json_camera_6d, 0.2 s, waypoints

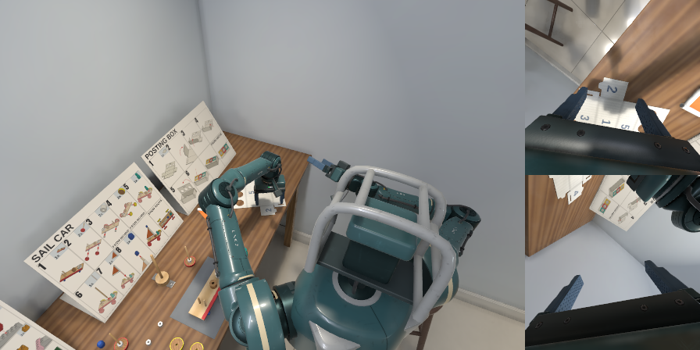R 210 -52 1129, -69 -50 52, -59 -3 -81, 110. L 27 102 1185, 0 72 70, -100 7 -7, 86. Base. Camera 1730, 0 -72 -70
{"right": {"position": [0.210, -0.052, 1.129], "rotation": [-0.420, 0.867, 0.268, -0.587, -0.035, -0.809], "gripper": 0.110}, "left": {"position": [0.027, 0.102, 1.185], "rotation": [0.098, 0.695, -0.712, -0.995, 0.069, -0.070], "gripper": 0.086}, "base": [0.000, 0.000, 0.000]}

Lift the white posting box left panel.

{"right": {"position": [0.210, -0.053, 1.129], "rotation": [-0.420, 0.867, 0.269, -0.587, -0.033, -0.809], "gripper": 0.110}, "left": {"position": [0.027, 0.110, 1.194], "rotation": [0.102, 0.695, -0.712, -0.995, 0.072, -0.072], "gripper": 0.086}, "base": [0.000, 0.000, 0.000]}
